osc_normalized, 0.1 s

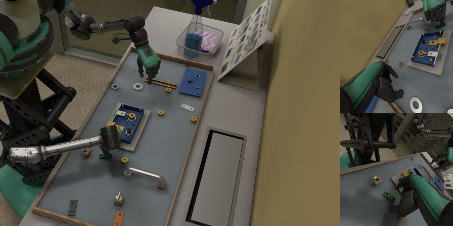R 415 -167 803, 0 0 -100, -45 89 0, 27, tips 15 17 124, 15 76 125, 7 43 74, -10 40 66, -21 39 59. L 440 191 862, -1 0 -100, -82 57 0, 21, tips 15 -21 124, 16 -72 126, 6 -43 74, -10 -40 66, -21 -39 59. Base. Camera 766 -883 1838, -13 68 -72, 96 27 8

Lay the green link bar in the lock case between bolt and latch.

[0.001, 0.003, -0.020, 0.000, 0.000, 0.000, 0.46, 0.000, 0.020, 0.000, 0.000, -0.015, 0.004, 0.000, 0.000, 0.000, 0.000, 0.000, 0.000, 0.000, 0.000, 0.000, 0.000, 0.000, 0.000, 0.000, 0.000, 0.000, 0.55, 0.000, 0.000, 0.000, 0.000, 0.000, 0.000, 0.000, 0.000, 0.000, 0.000, 0.000, 0.000, 0.000, 0.000, 0.000, 0.000, 0.000, 0.000]
